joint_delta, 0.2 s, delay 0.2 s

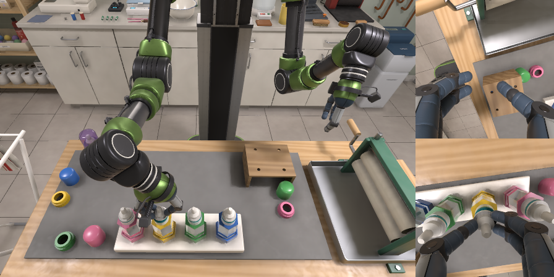R joints 3 50 56 38 -103 99, 737 -194 171, 0 -5 -100, -4 -100 5, 19, tips 0 -17 145, 12 18 146, -12 18 147. L joints 18 12 134 26 -111 158, 473 299 234, 0 0 -100, 93 -36 0, 36, tips 0 27 145, 12 -27 147, -12 -26 147. Torso joints 671. Base. Camera 988 -83 734, -66 1 -75, 0 100 2

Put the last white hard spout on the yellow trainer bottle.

R500496496499507495485t500507498i500493498m500492497 L500500500500500500501t500500500i500500500m500500500
